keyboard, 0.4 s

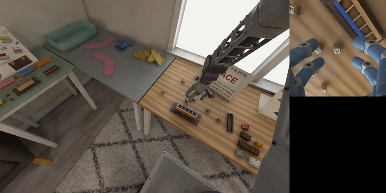R 301 582 394, 0 100 0, -96 0 -27, 53, tips 18 -37 147, 18 32 147, -18 32 147, -18 -32 147. Base. Camera 691, 0 82 57, 100 0 0

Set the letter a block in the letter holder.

> a11 f37 w45 q2 x8 thumb 0 2 0 index 0 -2 0 middle 0 -2 0 ring 0 2 0
